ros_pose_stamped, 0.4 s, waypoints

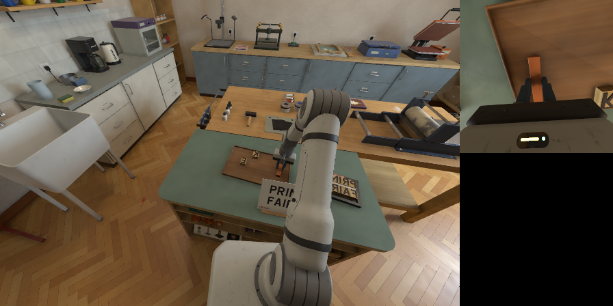R 601 -107 32, 0 0 -100, 32 95 0, 22. Base. Camera 4 154 769, 69 4 -73, 6 -100 0
pose: {position: {x: 0.6008, y: -0.1070, z: 0.0316}, orientation: {x: 0.162, y: 0.987, z: -0.001, w: 0.002}}
gripper: {position: 0.0216}
base: {forward: 0.0000, left: 0.0000, turn_left: 0.000}

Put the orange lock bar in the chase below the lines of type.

pose: {position: {x: 0.6011, y: -0.1070, z: 0.0523}, orientation: {x: 0.162, y: 0.987, z: -0.001, w: 0.002}}
gripper: {position: 0.0131}
base: {forward: 0.0001, left: 0.0000, turn_left: 0.000}
